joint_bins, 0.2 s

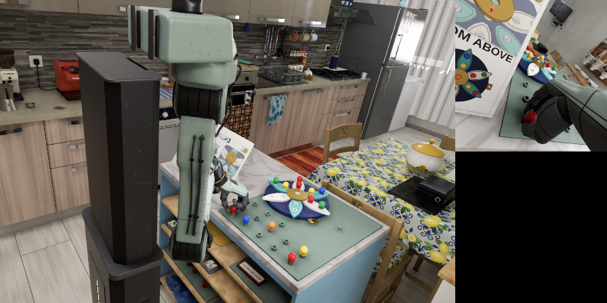R joints -52 -10 119 -37 -92 63, 401 217 37, 5 -1 -100, 95 -31 5, 18, tips 20 36 148, 31 72 150, 8 74 150, -13 49 80. Torso joints 737. Base. Camera -307 -632 812, 55 72 -43, 82 -56 11

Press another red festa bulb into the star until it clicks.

128 128 128 128 128 128 1 128 131 128 128 127 128 128 125 128 128 128 128 128 128 128 128
